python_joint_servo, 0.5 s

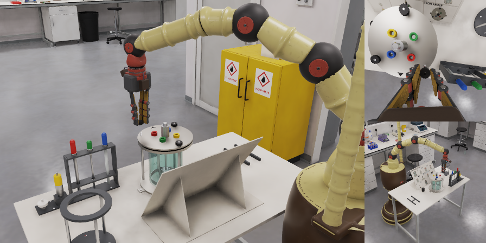R joints -29 39 15 56 0 70 -162, 692 361 283, -1 -1 -100, -18 98 -1, 24. Torso joints 248. Base. Camera -375 920 810, 74 -53 -41, -58 -82 1
arm.servo_j([-0.499, 0.683, 0.268, 0.969, -0.001, 1.230, -2.826])
arm.gripper.move(0.024)
torso.move(0.248)
base.move(0.000, 0.000, 0.000)

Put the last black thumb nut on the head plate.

arm.servo_j([-0.499, 0.686, 0.280, 0.979, -0.001, 1.205, -2.826])
arm.gripper.move(0.001)
